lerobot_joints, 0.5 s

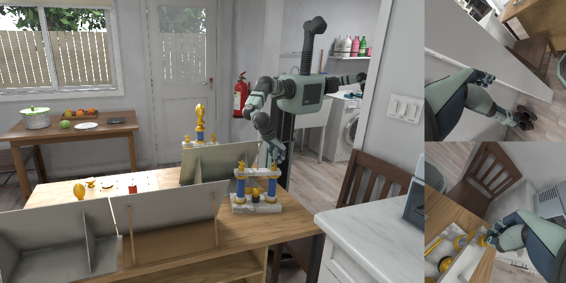R joints 119 50 -23 49 -59 -60 -65, 453 -532 1013, -7 -12 -99, 45 88 -14, 1, tips 13 31 104, 17 44 105, 4 45 105, -11 45 102. L joints 98 132 100 136 72 -27 -117, 218 400 1048, 0 1 -100, -77 64 0, 81, tips 13 10 103, 18 -89 104, 3 -90 105, -11 -90 102. Torso joints 811. Base. Camera 1313 -1290 1507, -83 43 -34, 46 89 1
{"right_j1.pos": 119.4, "right_j2.pos": 50.2, "right_j3.pos": -22.8, "right_j4.pos": 49.0, "right_j5.pos": -58.9, "right_j6.pos": -60.3, "right_j7.pos": -65.0, "right_grip.pos": 1, "right_thumb_x.pos": 13.0, "right_thumb_y.pos": 31.0, "right_thumb_z.pos": 104.0, "right_index_x.pos": 17.4, "right_index_y.pos": 44.4, "right_index_z.pos": 105.0, "right_middle_x.pos": 3.8, "right_middle_y.pos": 45.0, "right_middle_z.pos": 105.5, "right_ring_x.pos": -10.7, "right_ring_y.pos": 45.2, "right_ring_z.pos": 102.0, "left_j1.pos": 98.1, "left_j2.pos": 132.1, "left_j3.pos": 100.1, "left_j4.pos": 135.8, "left_j5.pos": 72.3, "left_j6.pos": -27.4, "left_j7.pos": -117.3, "left_grip.pos": 100, "left_thumb_x.pos": 12.6, "left_thumb_y.pos": 10.3, "left_thumb_z.pos": 103.3, "left_index_x.pos": 17.7, "left_index_y.pos": -89.0, "left_index_z.pos": 104.3, "left_middle_x.pos": 3.4, "left_middle_y.pos": -89.5, "left_middle_z.pos": 105.3, "left_ring_x.pos": -10.6, "left_ring_y.pos": -90.1, "left_ring_z.pos": 102.1, "t1.pos": 811.1, "forward.pos": 0.0, "left.pos": 0.0, "turn_left.pos": 0.0}

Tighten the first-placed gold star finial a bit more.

{"right_j1.pos": 122.7, "right_j2.pos": 47.5, "right_j3.pos": -29.4, "right_j4.pos": 54.8, "right_j5.pos": -57.8, "right_j6.pos": -52.6, "right_j7.pos": -61.2, "right_grip.pos": 0, "right_thumb_x.pos": 14.9, "right_thumb_y.pos": 52.9, "right_thumb_z.pos": 94.0, "right_index_x.pos": 16.2, "right_index_y.pos": 32.4, "right_index_z.pos": 99.0, "right_middle_x.pos": 4.2, "right_middle_y.pos": 37.7, "right_middle_z.pos": 102.2, "right_ring_x.pos": -9.7, "right_ring_y.pos": 41.2, "right_ring_z.pos": 101.0, "left_j1.pos": 98.1, "left_j2.pos": 132.1, "left_j3.pos": 100.0, "left_j4.pos": 135.8, "left_j5.pos": 72.3, "left_j6.pos": -27.3, "left_j7.pos": -117.3, "left_grip.pos": 100, "left_thumb_x.pos": 12.6, "left_thumb_y.pos": 10.3, "left_thumb_z.pos": 103.3, "left_index_x.pos": 17.7, "left_index_y.pos": -89.0, "left_index_z.pos": 104.3, "left_middle_x.pos": 3.4, "left_middle_y.pos": -89.5, "left_middle_z.pos": 105.3, "left_ring_x.pos": -10.6, "left_ring_y.pos": -90.1, "left_ring_z.pos": 102.1, "t1.pos": 811.1, "forward.pos": 0.0, "left.pos": 0.0, "turn_left.pos": 0.0}
